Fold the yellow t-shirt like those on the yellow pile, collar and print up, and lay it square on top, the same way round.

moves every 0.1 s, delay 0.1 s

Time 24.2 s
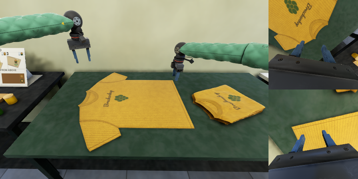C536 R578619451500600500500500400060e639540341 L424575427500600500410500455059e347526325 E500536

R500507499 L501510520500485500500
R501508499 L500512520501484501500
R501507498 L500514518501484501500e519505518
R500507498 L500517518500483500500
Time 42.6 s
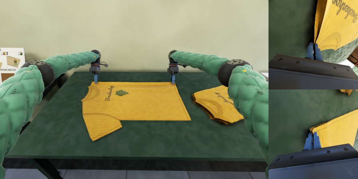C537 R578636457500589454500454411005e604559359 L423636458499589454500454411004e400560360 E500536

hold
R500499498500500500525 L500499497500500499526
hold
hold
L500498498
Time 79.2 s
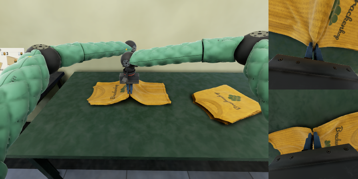C536 R493617404500600500400500500006e607533356 L493617459500600500400500500007e411545363 E500536

R489475499e485493504 L489475499
R488474499e485494504 L488474499
R488475499e485495504 L487473499
R487473499 L487473499
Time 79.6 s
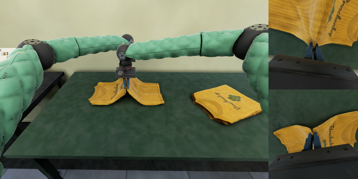C536 R488607404500600500400500500006e603528356 L488607459500600500400500500007e407541361 E500536

R487474498 L487474499
R487474499 L487473499
R487473499 L487473499
R488472499e484491502 L487472499
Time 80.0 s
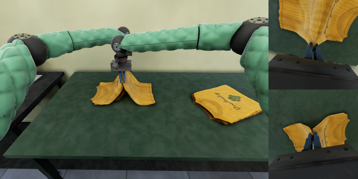C536 R482596404500600500400500500006e599523357 L483597459500600500400500500007e403536359 E500536

R488472499 L488471499
R488472499 L489471498e505493500
R489472499 L489472499e506492500
R488472499 L489471500
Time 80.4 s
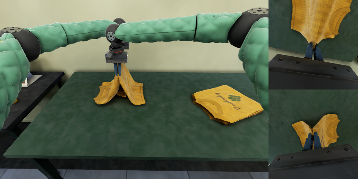C536 R477585404500600500400500500006e595517356 L477585459500600500400500500007e400530357 E500536

R489473499 L489472499
R489472500 L489472499
R489472499 L490472499
R490473499e483493501 L491473499
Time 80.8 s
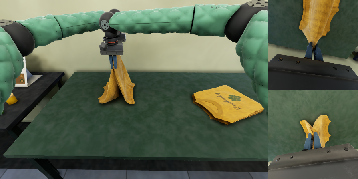C536 R472574405500600500400500500006e590512356 L472574460500600500400500500007e398524355 E500536

R491475499 L491475499
R492474499 L491475498
R493476498 L492476498
R494477498 L493477498
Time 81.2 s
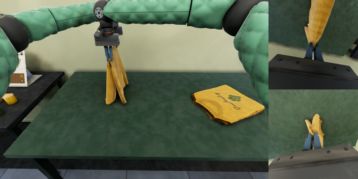C536 R468563405500600500400500500006e585507355 L468563460500600500400500500007e397520354 E500536

R495479497 L494478497
R496479497e489496500 L495479496
R497480496500499500500e489496500 L496480495500499500500
R497482495e490498501 L496482495
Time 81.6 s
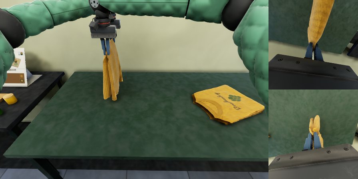C536 R465555404500600500400500500006e582503354 L465555459500600500400500500007e396516352 E500536

R498483495500499500500 L496483495
R499484495 L497484495500499501500
R499485495 L498485495
R499486495500499500500 L499486495500499500500
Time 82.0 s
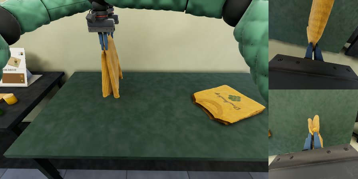C536 R464548402500600500400500498006e581500353 L463548457500600500400500498007e395513351 E500536

R500487496 L498488495
R500489496 L498489496e509499503
R500492497 L500492497
L501495498
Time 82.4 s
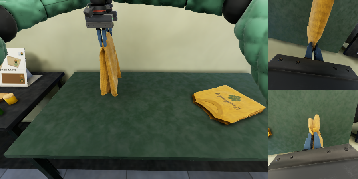C536 R463544401500600500400500498006e580498352 L462544456500600500400500498007e394511350 E500536

hold
R502499499
hold
hold
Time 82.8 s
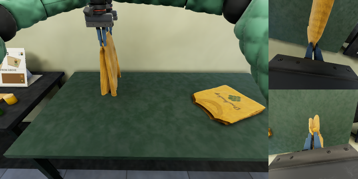C536 R463544401500600500400500498006e580498352 L462544456500600500400500498007e394510350 E500536

L502497497
R502498497 L503497497
hold
hold
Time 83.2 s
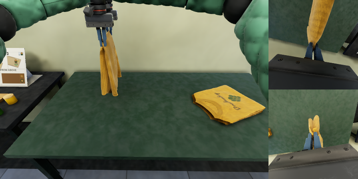C536 R464544401500600500400500498006e580498352 L462544456500600500400500498007e394510350 E500536

R501498499
R501498499
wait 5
E493502
E473507
